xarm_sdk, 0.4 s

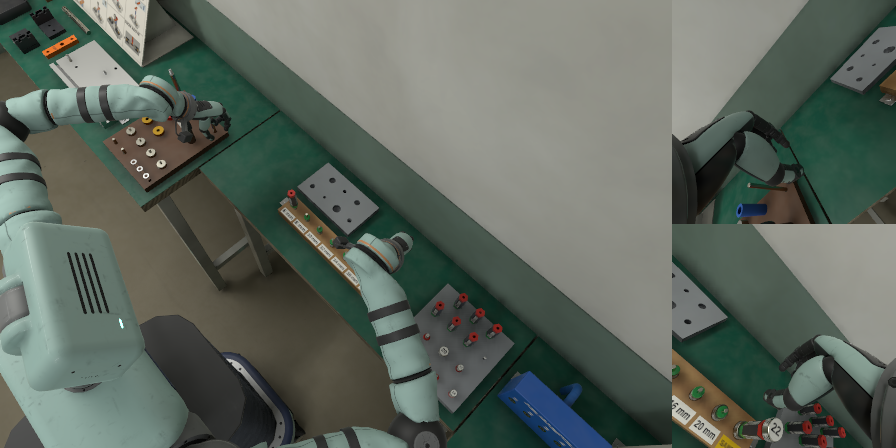R 590 -135 942, 1 1 -100, 100 0 1, 19, tips 12 17 104, 13 61 105, 5 36 62. L 520 378 952, 0 0 -100, -100 1 0, 17, tips 13 -19 104, 13 -60 106, 5 -37 62. Base. Camera 245 -326 1836, 31 33 -89, 72 -69 0
right.set_servo_cartesian([590.2, -135.2, 942.4, 179.5, -0.6, 90.0])
right.set_gripper_position(200)
right.move_thumb(12.5, 17.3, 104.3)
right.move_index(12.9, 61.3, 105.2)
right.move_middle(5.1, 36.4, 62.3)
left.set_servo_cartesian([520.3, 377.5, 952.2, 179.9, -0.1, -90.5])
left.set_gripper_position(180)
left.move_thumb(12.8, -18.8, 104.4)
left.move_index(13.3, -60.2, 105.6)
left.move_middle(5.3, -36.7, 62.1)
base.move(0.0, 0.0, 0.0)

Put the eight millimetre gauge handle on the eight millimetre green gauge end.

right.set_servo_cartesian([602.6, -232.7, 926.8, 179.6, -0.5, 89.8])
right.set_gripper_position(204)
right.move_thumb(12.6, 17.2, 104.3)
right.move_index(13.5, 61.3, 105.2)
right.move_middle(5.0, 36.9, 62.6)
left.set_servo_cartesian([520.2, 377.3, 952.3, 179.8, -0.1, -90.5])
left.set_gripper_position(182)
left.move_thumb(12.9, -18.6, 104.4)
left.move_index(13.2, -59.7, 105.6)
left.move_middle(5.3, -36.8, 62.3)
base.move(-0.1, 0.2, 0.0)
